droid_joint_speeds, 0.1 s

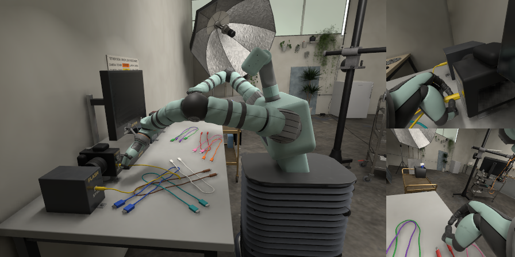R joints 144 83 -128 117 -141 146 -36, 441 -407 146, 29 -41 -87, -82 -57 0, 0, tips 15 32 90, 15 47 92, 5 36 63. L joints 119 41 -114 71 -137 102 -47, 707 234 60, 53 7 -85, 13 -99 0, 0, tips 11 -29 90, 15 -46 92, 5 -38 53. Torso joints 133. Base. Camera 338 944 423, 11 -96 -27, -99 -11 -2

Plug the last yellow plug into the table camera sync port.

[0.01, 0.00, 0.00, 0.01, 0.00, 0.01, 0.00, 1.00, 0.000, 0.000, 0.000, 0.000, 0.000, 0.000, 0.000, 0.000, 0.000, -0.02, -0.01, 0.00, -0.06, 0.01, -0.02, -0.03, 1.00, 0.000, 0.000, 0.000, 0.000, 0.000, 0.000, 0.000, 0.000, 0.000, 0.000, 0.000, 0.000, 0.00]
